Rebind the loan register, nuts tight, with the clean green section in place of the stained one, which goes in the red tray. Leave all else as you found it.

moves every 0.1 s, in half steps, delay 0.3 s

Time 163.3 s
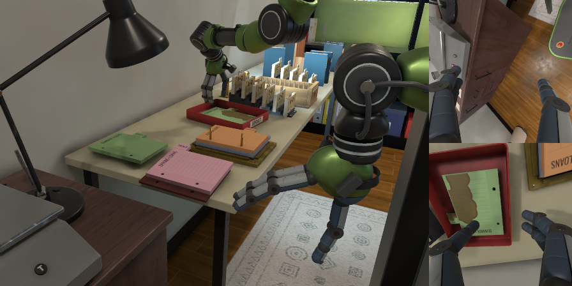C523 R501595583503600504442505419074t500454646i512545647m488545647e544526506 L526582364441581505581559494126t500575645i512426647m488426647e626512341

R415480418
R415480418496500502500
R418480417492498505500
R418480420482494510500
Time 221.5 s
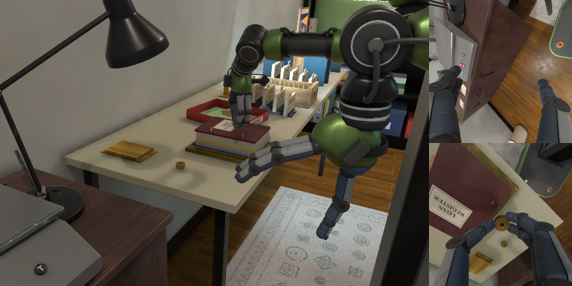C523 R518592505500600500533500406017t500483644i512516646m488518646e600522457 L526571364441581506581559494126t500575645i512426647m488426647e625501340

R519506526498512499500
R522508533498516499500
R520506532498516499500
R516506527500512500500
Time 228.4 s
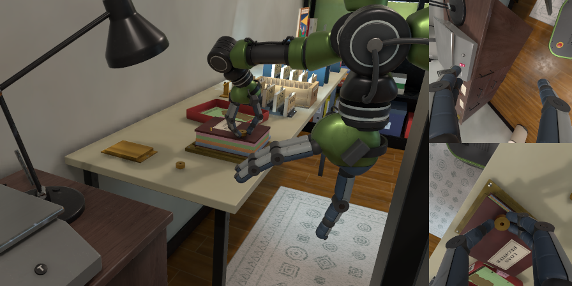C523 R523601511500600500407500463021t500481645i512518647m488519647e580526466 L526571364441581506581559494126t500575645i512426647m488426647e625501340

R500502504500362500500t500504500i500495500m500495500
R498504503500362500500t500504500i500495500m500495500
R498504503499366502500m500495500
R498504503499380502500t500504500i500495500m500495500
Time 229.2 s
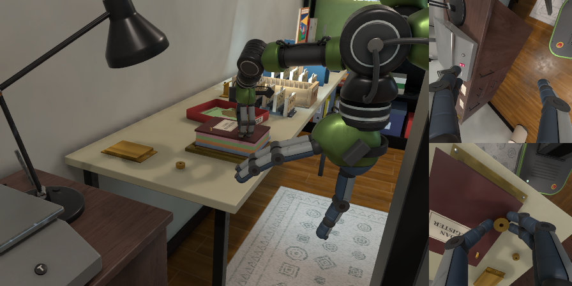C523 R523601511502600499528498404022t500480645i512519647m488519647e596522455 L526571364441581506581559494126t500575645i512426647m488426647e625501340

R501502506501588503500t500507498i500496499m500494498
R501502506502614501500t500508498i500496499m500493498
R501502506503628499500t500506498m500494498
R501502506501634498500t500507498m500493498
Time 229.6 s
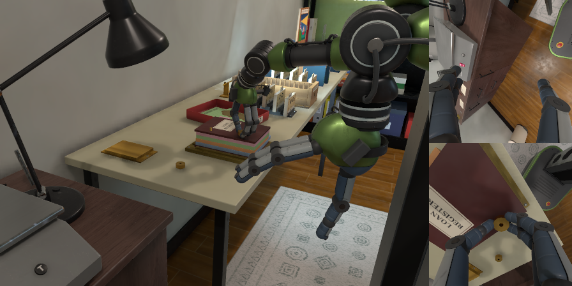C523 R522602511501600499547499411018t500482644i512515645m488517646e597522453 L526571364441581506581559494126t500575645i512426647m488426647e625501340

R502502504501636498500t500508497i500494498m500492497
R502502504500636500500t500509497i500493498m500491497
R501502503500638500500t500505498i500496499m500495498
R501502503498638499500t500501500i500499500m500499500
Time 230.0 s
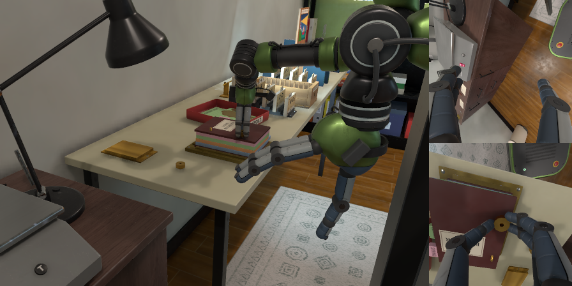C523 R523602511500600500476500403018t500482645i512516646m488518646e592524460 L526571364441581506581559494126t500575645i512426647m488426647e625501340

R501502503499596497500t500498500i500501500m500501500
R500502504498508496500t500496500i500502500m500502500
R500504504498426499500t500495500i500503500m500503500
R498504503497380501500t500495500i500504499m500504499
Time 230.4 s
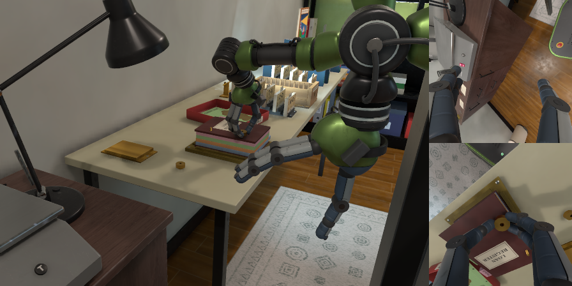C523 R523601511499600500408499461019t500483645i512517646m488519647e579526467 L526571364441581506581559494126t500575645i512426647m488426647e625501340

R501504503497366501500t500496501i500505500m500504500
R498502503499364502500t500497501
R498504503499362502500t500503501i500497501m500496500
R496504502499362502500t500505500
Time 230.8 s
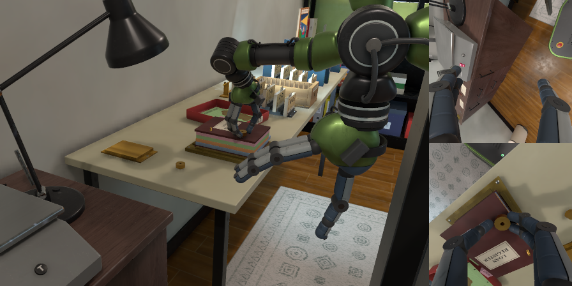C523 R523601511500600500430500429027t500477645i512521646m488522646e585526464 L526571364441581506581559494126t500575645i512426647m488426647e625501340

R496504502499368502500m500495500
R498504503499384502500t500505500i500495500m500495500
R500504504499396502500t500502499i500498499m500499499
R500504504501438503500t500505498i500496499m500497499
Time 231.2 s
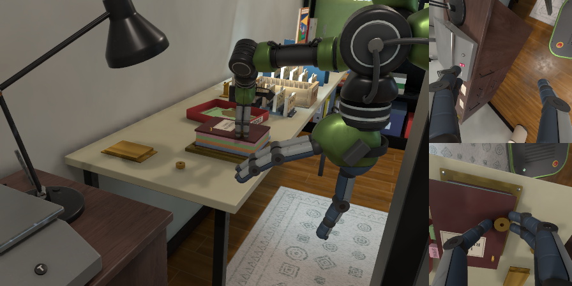C523 R523601511501600499505499400024t500479646i512520647m488520646e595523457 L526571364441581506581559494126t500575645i512426647m488426647e625501340

R501504506501500503500t500510496i500494498m500494498
R502504504500556500500t500508497i500495498m500495498
R502502504500594500500
R501502506502616501500t500508497i500495498m500495498
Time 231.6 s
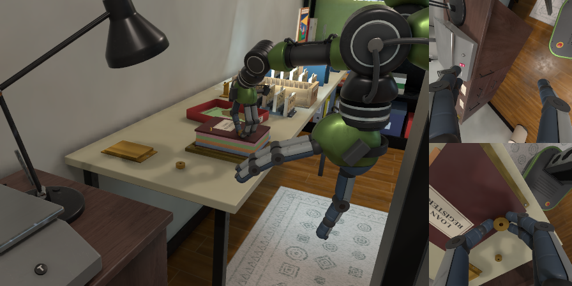C523 R522601511501600500555499417020t500481645i512517646m488519646e597521452 L526571364441581506581559494126t500575645i512426647m488426647e625501340

R501502506503630499500t500510496m500494498
R502502504503636499500i500495498
R502500504501638498500t500510497i500494498m500493498
R502502504499638497500
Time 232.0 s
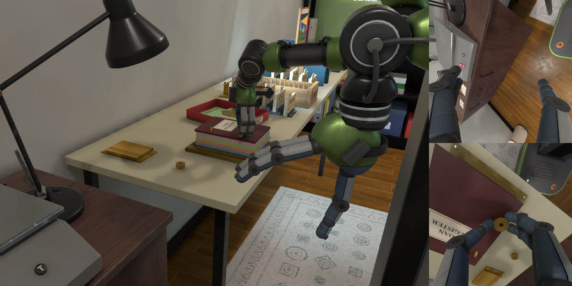C523 R523602511500600499503499400018t500482645i512516646m488517646e594523458 L526571364441581506581559494126t500575645i512426647m488426647e625501340

R501502503499638497500t500504499i500497499m500497499
R501502503499636497500t500499500i500499500m500499500
R501500503499578497500t500498500i500501500m500501500
R500502504499488497500t500497500i500503500m500503500
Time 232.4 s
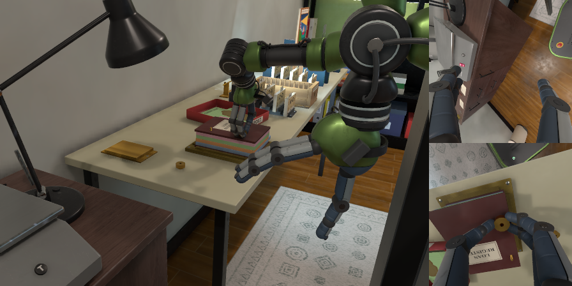C523 R523602511499600500435499424017t500483644i512516646m488518646e586526463 L526571364441581506581559494126t500575645i512426647m488426647e625501340

R500502504498412499500t500496500i500504500m500504500
R500502504498376499500
R500502504500366500500i500503500m500502500
R500504504499364502500i500500501
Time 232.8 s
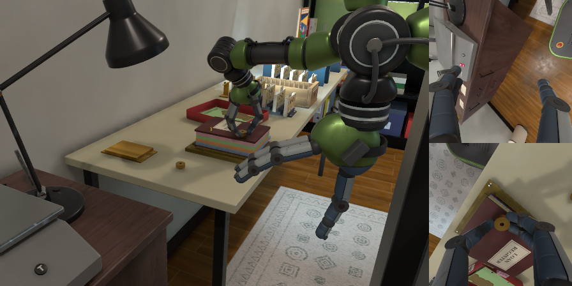C523 R523602511500600500407500464021t500481645i512518646m488520646e579526467 L526571364441581506581559494126t500575645i512426647m488426647e625501340

R500504504499362502500t500504500i500496500m500496500
R498504503499362502500
R498504503501372503500t500504501i500495500
R498504503499386502500t500499500m500496500
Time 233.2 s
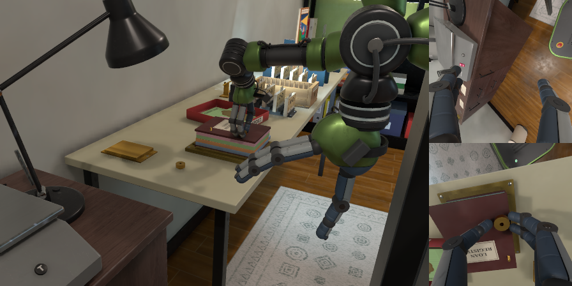C523 R523601511501600499468499405028t500478645i512521647m488522646e592524460 L526571364441581506581559494126t500575645i512426647m488426647e625501340

R500504504499400502500t500502499i500498499m500499499
R500504507502428501500t500507497i500496498m500496499
R500504507502460501500t500510496i500494497m500496498
Rt500509497m500495499
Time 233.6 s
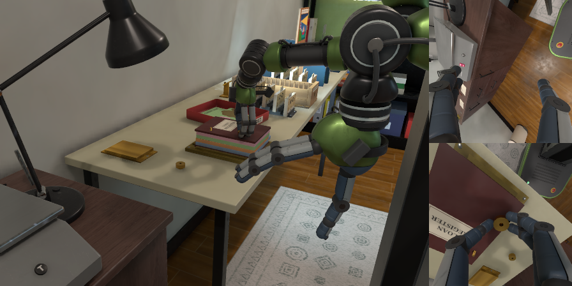C523 R522601511501600499542499409021t500480645i512517647m488518646e597522453 L526571364441581506581559494126t500575645i512426647m488426647e625501340

Ri500493498m500494499
Ri500492498m500494498
Rt500508498m500493498
R504504505498522499500
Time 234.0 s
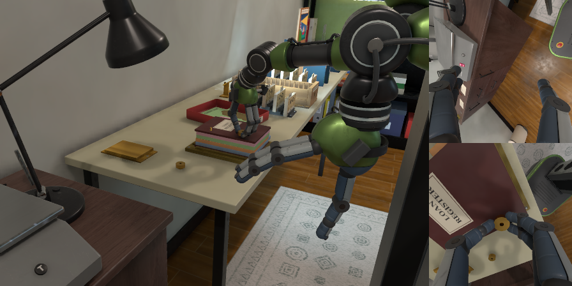C523 R522602511501600500563500422018t500483644i512517646m488518646e597521451 L526571364441581506581559494126t500575645i512426647m488426647e625501340

R502504504498552499500t500509497i500492497m500493498
R502504504500580500500t500510497m500493498
R502502504502602501500
R503502507503620499500
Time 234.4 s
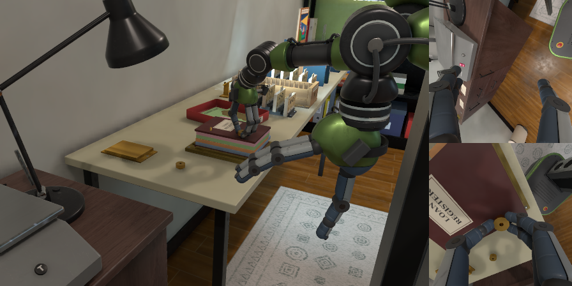C523 R522602511501600499553499415017t500482645i512516646m488517646e597522452 L526571364441581506581559494126t500575645i512426647m488426647e625501340

R504502505503632499500
R502502504501636498500
R502502504501638498500
R501502503499638497500t500508497i500493498
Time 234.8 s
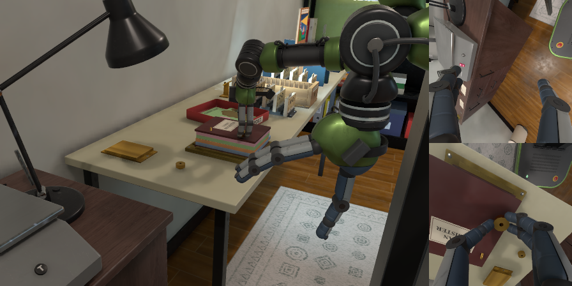C523 R523602511500600499499499400017t500483645i512516646m488517646e595523457 L526571364441581506581559494126t500575645i512426647m488426647e625501340

R502502501499638497500t500503499i500497499m500497499
R502502501498630499500t500499500i500500499m500501500
R501502503498562499500t500498500i500501500m500502500
R500504504498472499500t500497500i500502500m500503500
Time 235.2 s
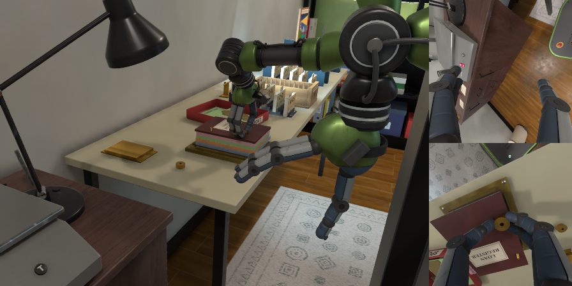C523 R523602511500600500419500442017t500483645i512517646m488518646e582526465 L526571364441581506581559494126t500575645i512426647m488426647e625501340

R500504504498402499500t500496500i500503500m500503500
R500504504500372500500t500495500i500506500m500505500
R500502504499364502500t500495500m500503500
R498502503499362502500t500501500i500498500m500498500
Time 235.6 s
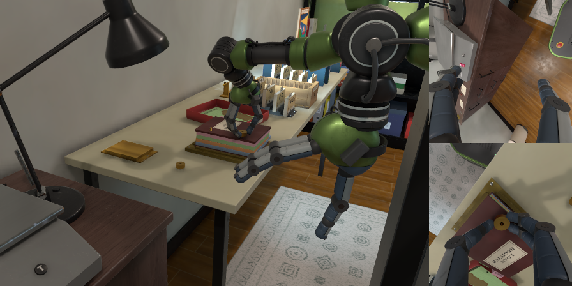C523 R523602511500600500411500454022t500480645i512519646m488520646e579526467 L526571364441581506581559494126t500575645i512426647m488426647e625501340

R498504503499362502500t500504500m500496500
R498504503499364502500t500504500
R498504503499374502500t500504500i500496500m500495500
R498504503501388503500t500501500i500499500m500499500
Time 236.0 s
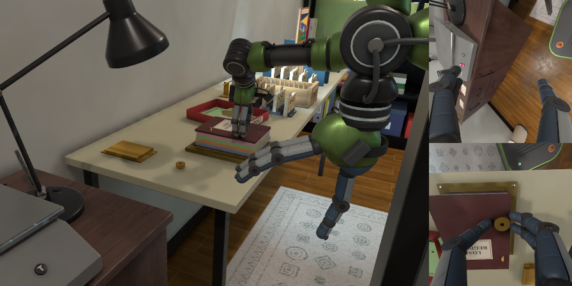C523 R523601511501600499472499404028t500477645i512522646m488522646e590525461 L526571364441581506581559494126t500575645i512426647m488426647e625501340

R500504504501408503500t500503499i500498499m500498499
R500504504501462503500t500507497i500495498m500495498
R501504506500524500500t500509497i500494498m500494498
R501504506500574500500t500506498i500496499m500496499
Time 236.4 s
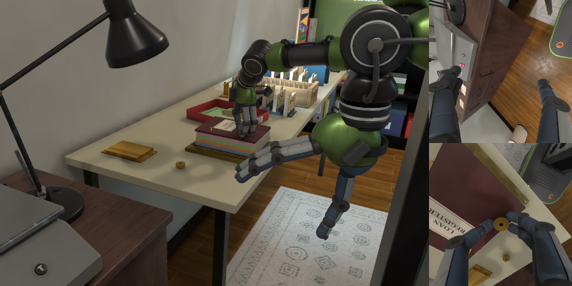C523 R522602511501600499545499411021t500480645i512518646m488519646e597522454 L526571364441581506581559494126t500575645i512426647m488426647e625501340

R501502506500604500500t500507498i500496499m500496499
R501502506502624501500t500508498i500496499m500495499
R502502504503634499500t500509497i500495498m500494498
R502502504502638497500i500494498
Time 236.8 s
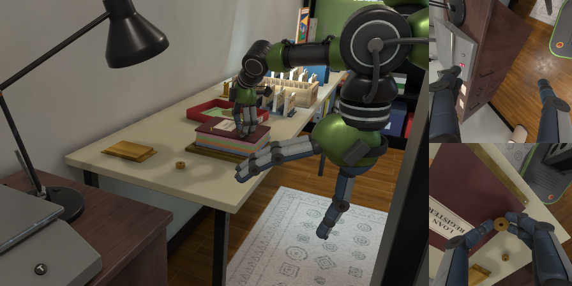C523 R522602511501600499532499405018t500482644i512516645m488517646e597522454 L526571364441581506581559494126t500575645i512426647m488426647e625501340

R502502504501638498500t500510497i500493498m500492498
R502502504499636497500t500507498i500495499m500494499
R502502501499636497500t500502499i500498499m500498499
R502502501499622497500t500499500i500501500m500501500
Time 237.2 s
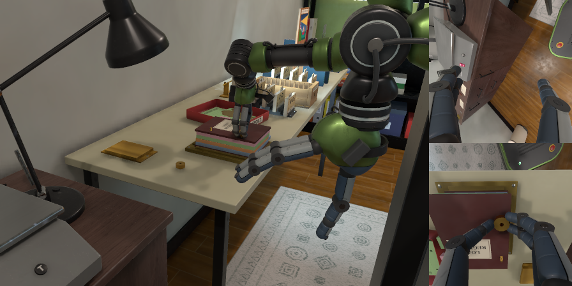C523 R523602511499600499455499411017t500483644i512516645m488517646e590525461 L526571364441581506581559494126t500575645i512426647m488426647e625501340

R501502503499544497500t500497500i500502500m500502500
R501502506498456499500t500496500i500503500m500503500
R498502506498392499500t500496500i500503500m500503500
R500504504500370500500i500503500m500503500
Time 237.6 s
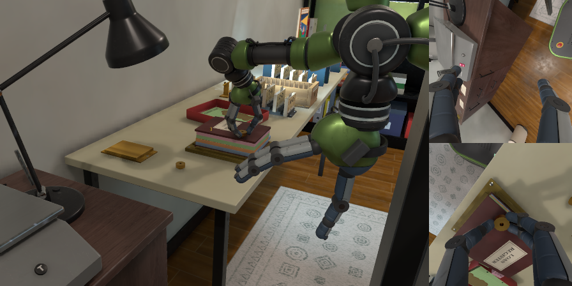C523 R523602511500600500405500469020t500481645i512518646m488519646e578527467 L526571364441581506581559494126t500575645i512426647m488426647e625501340

R498504503500364500500
R500504504499362502500t500502501i500497501m500496500
R497504505499362502500t500503501
R498504503501366503500
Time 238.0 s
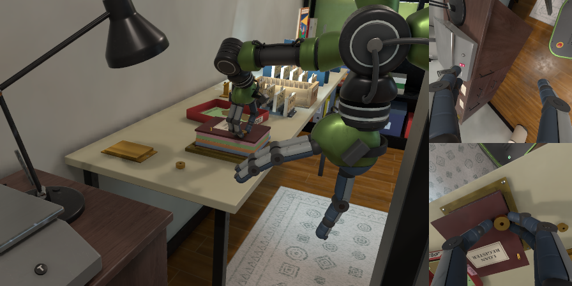C523 R523602511501600499447500415027t500477645i512521646m488522646e587525463 L526571364441581506581559494126t500575645i512426647m488426647e625501340

R498504503501378503500i500499500m500499500
R500504504499392502500t500503499i500497499m500498500
R500502504499416502500t500507497i500494497m500495498
R501502506501474503500t500511496i500491497m500492498
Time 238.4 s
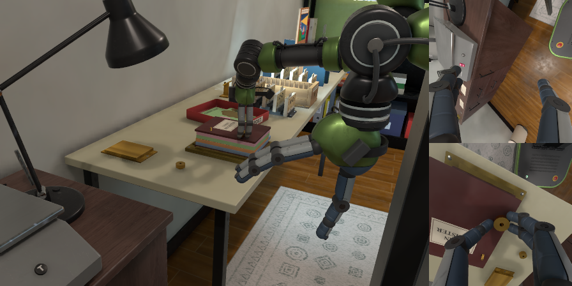C523 R522602511501600499517499401022t500480646i512519647m488518646e595523457 L526571364441581506581559494126t500575645i512426647m488426647e625501340

R501502506501534503500m500492497
R501502506500580500500t500507498i500495499m500494498
R501502506500608500500
R501502506503626499500
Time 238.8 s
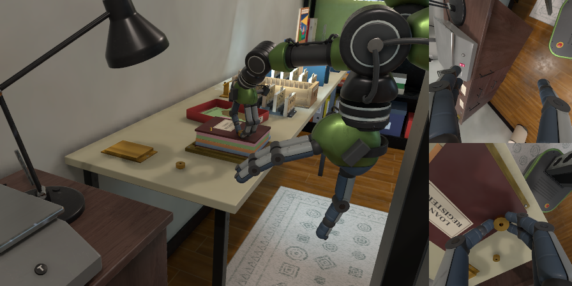C523 R522602511501600500553499415018t500482645i512516646m488517646e597522452 L526571364441581506581559494126t500575645i512426647m488426647e625501340

R502502504503634499500
R502502504503638499500t500508497i500495498m500493498
R502502504501638498500t500509497i500494498m500492498
R501502503498638499500t500506498i500495498m500494498
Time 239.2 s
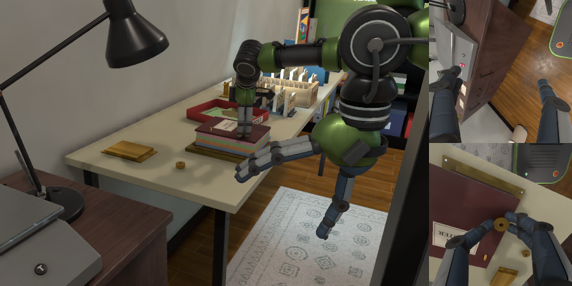C523 R523602511500600499490499400018t500482645i512516646m488517646e594523458 L526571364441581506581559494126t500575645i512426647m488426647e625501340

R502502501498636499500t500501500i500499500m500498500
R502502501498608499500t500498500i500501500m500501500
R501502503499526497500t500497500i500502500m500502500
R500504504498442499500t500496500i500503500m500503499
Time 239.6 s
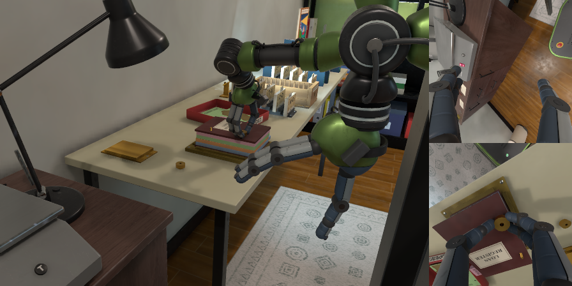C523 R523602511499600500420500440018t500483645i512516646m488518646e584526464 L526571364441581506581559494126t500575645i512426647m488426647e625501340

R497504505497386501500t500495500i500505499m500504499
R500504504497368501500t500495501i500506500m500505500
R500502504500364500500i500504500m500503500
R498502503500362500500t500504501i500497501m500496501
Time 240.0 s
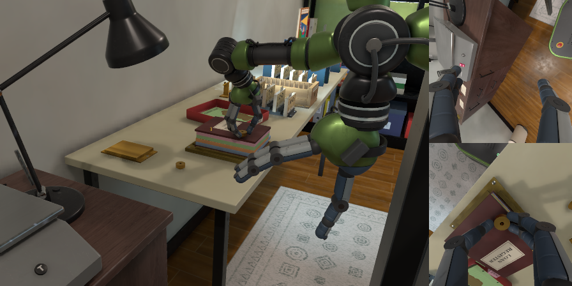C523 R523602511500600500415500448024t500479645i512520646m488520646e580526466 L526571364441581506581559494126t500575645i512426647m488426647e625501340

R496504502499362502500t500505500m500496500
R496504502499366502500t500506500m500496500
R498504503499380502500t500504500i500495500m500495500
R498504503499394502500t500503499i500498499m500498500
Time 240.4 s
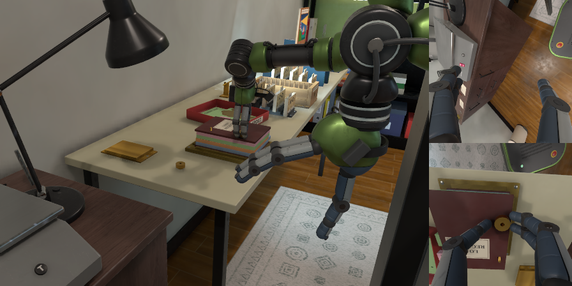C523 R523602511501600499491499400026t500479646i512521647m488521647e593524459 L526571364441581506581559494126t500575645i512426647m488426647e625501340

R500504504499426502500t500507497i500495498m500495498
R501504506501488503500t500510495i500494497m500494497
R502504504499546502500t500508497i500496498m500495498
R502502504500588500500t500508498i500495499m500494499
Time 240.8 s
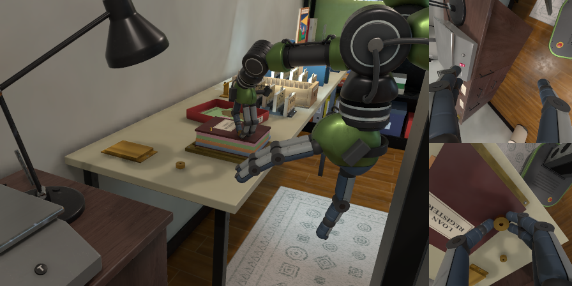C523 R522602511502600499549499413020t500481646i512518647m488519647e597522453 L526571364441581506581559494126t500575645i512426647m488426647e625501340

R502502504502612501500t500510497i500495499m500494499
R502502504503628499500t500511496i500494498m500493498
R502502504503636499500t500512496
R502502504502640497500i500494498
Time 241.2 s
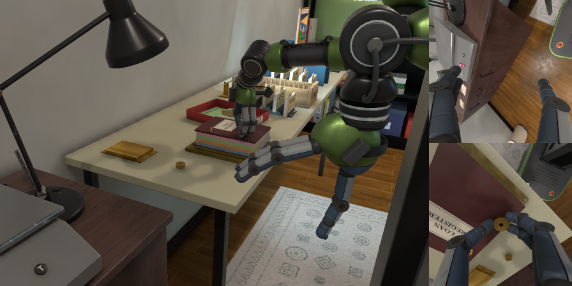C523 R522602511500600498517498401018t500482645i512516646m488517646e596523456 L526571364441581506581559494126t500575645i512426647m488426647e625501340

R502502504502640497500
R502502504502638497500t500506498i500497499m500496499
R501502503499638497500t500500499i500499500m500499500
R501502503499596497500t500498500i500501500m500501500
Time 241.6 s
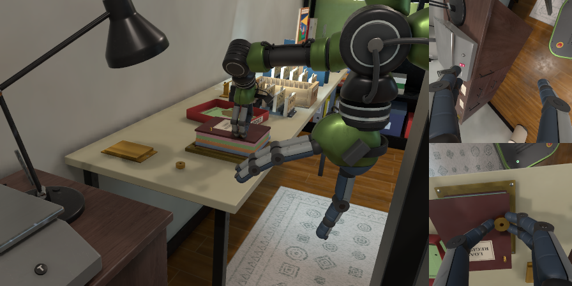C523 R523602511499600499448499415017t500483645i512516646m488517646e589525462 L526571364441581506581559494126t500575645i512426647m488426647e625501340

R501502506499508497500t500497500i500502500m500502500
R501502506498426499500t500496500i500504500m500504500
R498502506500380500500t500495500i500505500m500505500
R500504504500366500500t500495500i500506500m500505500
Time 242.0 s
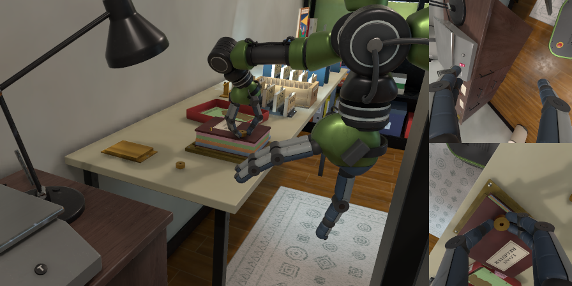C523 R523602511500600500405500469020t500481645i512517646m488519646e578526467 L526571364441581506581559494126t500575645i512426647m488426647e625501340

R500504504500364500500i500504500m500503500
R500504504499362502500t500504500i500496500m500495500
R498502503499362502500t500504500i500496500m500495500
R498504503501370503500
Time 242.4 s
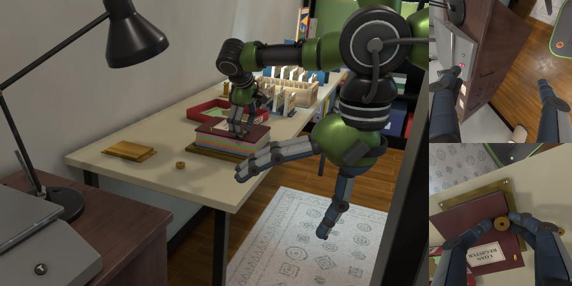C523 R523602511500600499446500416030t500476645i512523646m488524646e585526464 L526571364441581506581559494126t500575645i512426647m488426647e625501340

R498504503501384503500t500504500i500496500m500495500
R500504504499396502500t500501500i500499500m500499500
R500502507499420502500t500502499i500498499m500498499
R500502507502454501500t500506498i500496499m500495498
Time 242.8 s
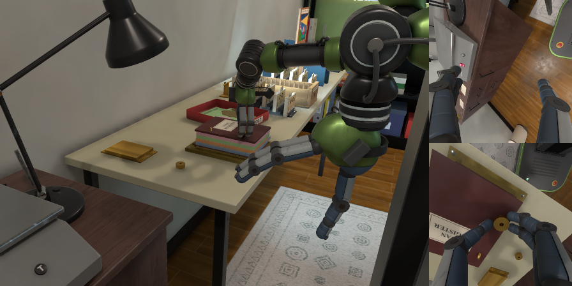C523 R523602511501600499524499403023t500479645i512520646m488519646e595523457 L526571364441581506581559494126t500575645i512426647m488426647e625501340

R503504507502480501500t500509497i500494498m500493498
R503504507t500506498i500496499m500494498
Ri500495499m500494498
Rt500506498m500493498
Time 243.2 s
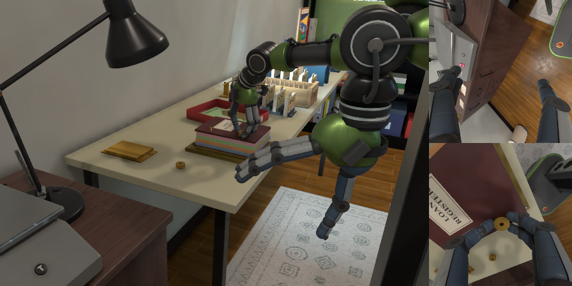C523 R522602511501600500562499422019t500482644i512518646m488518646e596521451 L526571364441581506581559494126t500575645i512426647m488426647e625501340

Rt500507498i500494499m500492498
R504504505498518499500t500509497i500492498m500491497
R504504505498546499500
R502504504500572500500t500508498i500494498m500492498
R504502505500594500500t500506498i500496498m500494498
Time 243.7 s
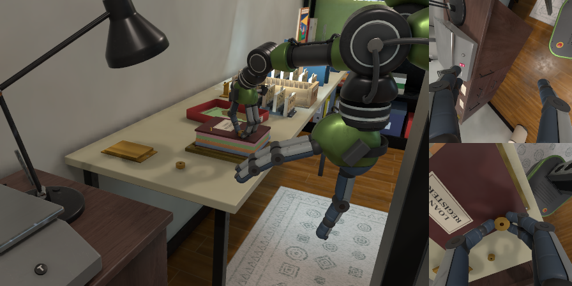C523 R522602511500600500563500423018t500483644i512517646m488518646e597521451 L526571364441581506581559494126t500575645i512426647m488426647e625501340

R504502505502614501500t500507498
R503502507503628499500t500509497i500495499m500493498
R502502504501636498500t500508498i500496499m500494498
R502502504501638498500t500508497i500495498m500492497
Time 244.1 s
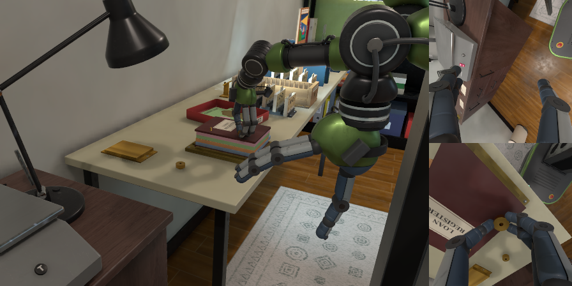C523 R522602511500600499532499405018t500482645i512516646m488517646e597522454 L526571364441581506581559494126t500575645i512426647m488426647e625501340

R503504502501638498500t500509497i500493498m500491497
R502504501499636497500t500504499i500496499m500495499
R502502501498636499500t500499500i500500501m500500501
R502502501498586499500t500498500i500501500m500502500
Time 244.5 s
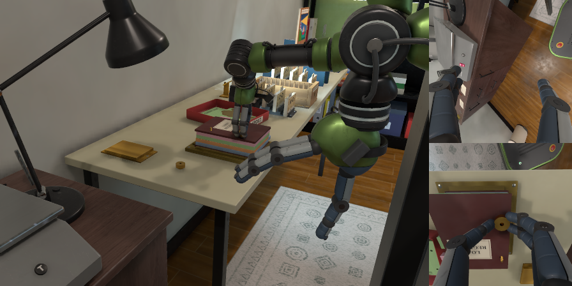C523 R523602511499600500454499411018t500483645i512517646m488518647e589525462 L526571364441581506581559494126t500575645i512426647m488426647e625501340

R501502503498498499500t500497500i500503500m500503500
R500504504498420499500t500496500i500504499m500504499
R500504504498378499500t500495500i500505499m500505499
R500504504500366500500t500496500i500505500
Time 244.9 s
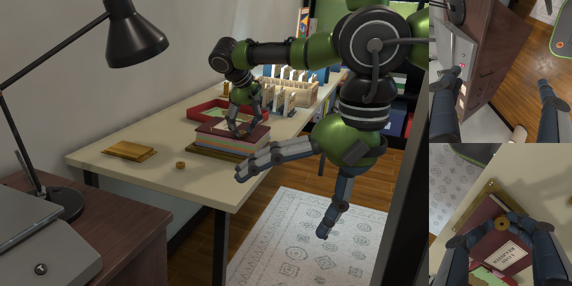C523 R523602511499600500405500468020t500482645i512518647m488519647e578526467 L526571364441581506581559494126t500575645i512426647m488426647e625501340

R500504504500362500500t500497500
R498504503499362502500t500503501i500497501m500496501
R497504505499362502500m500496501
R498502503501372503500
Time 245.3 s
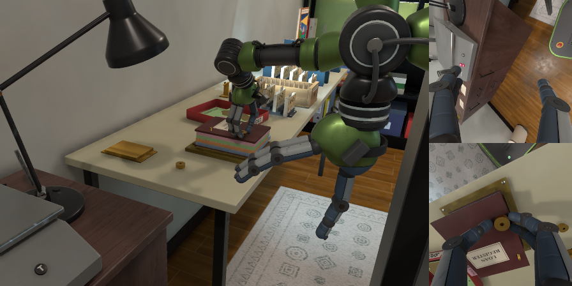C523 R523602511501600499439500421029t500477645i512523646m488523646e586526463 L526571364441581506581559494126t500575645i512426647m488426647e625501340

R498502503501386503500t500505500i500495500m500494500
R500504504499400502500t500503499i500498499m500497499
R498504506499440502500t500506498i500495499m500495499
R501504506502500501500t500510496i500493498m500493497
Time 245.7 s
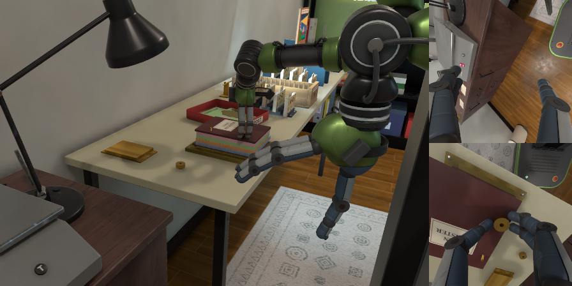C523 R523602511501600499517499401025t500479646i512520647m488521647e595523456 L526571364441581506581559494126t500575645i512426647m488426647e625501340

R502502504502554501500t500512496i500492498m500490497
R502502504502590501500t500511496
R501502506500614500500t500512496
R501502506503628499500
